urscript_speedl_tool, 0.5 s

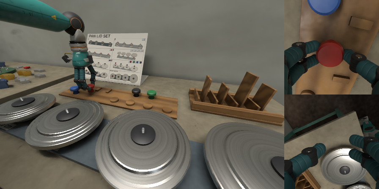R 470 -48 -46, 0 100 0, -64 0 -77, 33, tips 0 -17 145, 12 33 146, -12 33 146. L -244 192 437, 0 100 1, 14 -1 99, 31, tips 0 24 145, 12 -24 146, -12 -25 147. Base. Head 19 29. Camera 233, 0 49 87, 100 0 0

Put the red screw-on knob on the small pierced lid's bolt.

speedl(in_tool([0.000, 0.000, 0.000, 0.00, 0.00, 0.00]), a=5) # right
rq_move(188) # right
set_thumb([0.000, 0.000, 0.000]) # right
set_index([0.000, 0.000, 0.000]) # right
set_middle([0.000, 0.000, 0.000]) # right
speedl(in_tool([0.049, -0.071, -0.155, 0.00, -0.01, -0.41]), a=5) # left
rq_move(222) # left
set_thumb([0.000, 0.000, 0.000]) # left
set_index([0.000, 0.000, 0.000]) # left
set_middle([0.000, 0.000, 0.000]) # left
set_base([0.000, 0.000, 0.000])
set_head([0.00, 0.00])
